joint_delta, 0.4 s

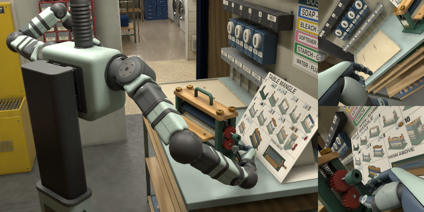R joints 138 122 9 84 -8 -50 -43, 366 -419 931, 40 91 -11, 92 -40 4, 10, tips 13 29 105, 19 52 105, 6 51 105, -8 36 47. L joints 141 89 74 120 82 -15 -81, 394 357 1157, 0 0 -100, -88 47 0, 32, tips 12 -11 105, 18 -81 105, 5 -30 61, -11 -81 102. Torso joints 817. Base. Camera -746 -1000 1605, 71 60 -38, 64 -77 -3

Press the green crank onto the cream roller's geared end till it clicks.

R534517484482497477495490t502525489i499488495m499487493r500500500 L500500500500500500500499t500500500i500499500m500500501r500500500 B500500500
